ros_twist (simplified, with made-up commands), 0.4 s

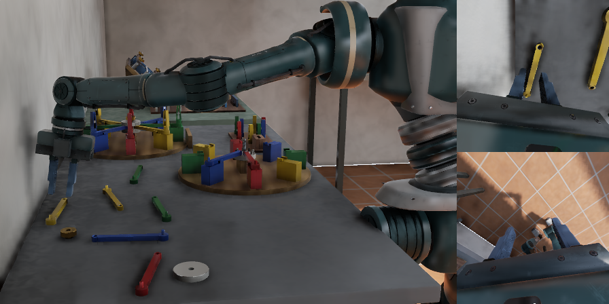R 499 -235 178, 1 0 -100, -46 -89 0, 69. L 63 802 45, -9 16 -98, -8 -98 -15, 26. Base. Camera -1161 606 427, 96 -13 -24, -13 -99 0

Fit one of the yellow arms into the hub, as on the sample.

right_twist: {linear: {x: 0.000, y: 0.000, z: 0.000}, angular: {x: 0.00, y: 0.00, z: 0.00}}
right_gripper: {position: 0.069}
left_twist: {linear: {x: 0.001, y: 0.004, z: -0.029}, angular: {x: 0.01, y: 0.09, z: 0.02}}
left_gripper: {position: 0.026}
cmd_vel: {linear: {x: 0.000, y: 0.000}, angular: {z: 0.000}}
